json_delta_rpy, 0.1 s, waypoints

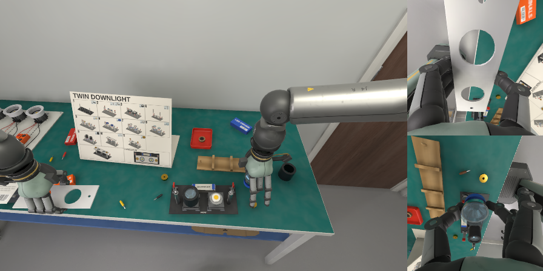R 456 -158 949, 0 0 -100, -99 -17 0, 37, tips 0 -28 145, 23 82 144, 0 26 146, -23 78 145. L 389 438 962, -1 0 -100, 100 0 -1, 48, tips 0 37 144, 23 -28 146, 0 -28 146, -23 -29 146. Base. Head 0 48. Camera 134 1 1532, 67 0 -74, 0 -100 0

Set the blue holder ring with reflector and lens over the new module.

{"right": {"position": {"x": -4.6, "y": 31.4, "z": -0.4}, "rotation": {"roll": 0.1, "pitch": 0.0, "yaw": 0.0}, "grip": 0.18, "thumb": {"thumb_x": 0.0, "thumb_y": 13.5, "thumb_z": -3.8}, "index": {"index_x": 0.0, "index_y": -0.4, "index_z": 0.2}, "middle": {"middle_x": 0.0, "middle_y": -20.0, "middle_z": -6.0}, "ring": {"ring_x": 0.0, "ring_y": 0.6, "ring_z": 0.2}}, "left": {"position": {"x": -0.6, "y": -0.4, "z": 0.9}, "rotation": {"roll": 0.1, "pitch": -0.2, "yaw": 0.2}, "grip": 0.27, "thumb": {"thumb_x": 0.0, "thumb_y": -10.1, "thumb_z": -1.5}, "index": {"index_x": 0.0, "index_y": 5.7, "index_z": -0.9}, "middle": {"middle_x": 0.0, "middle_y": 6.5, "middle_z": -0.9}, "ring": {"ring_x": 0.0, "ring_y": 4.6, "ring_z": -0.6}}, "base": {"forward": 0.0, "left": -0.3, "turn_left": 0.0}, "head": {"pan": -0.1, "tilt": 0.0}}
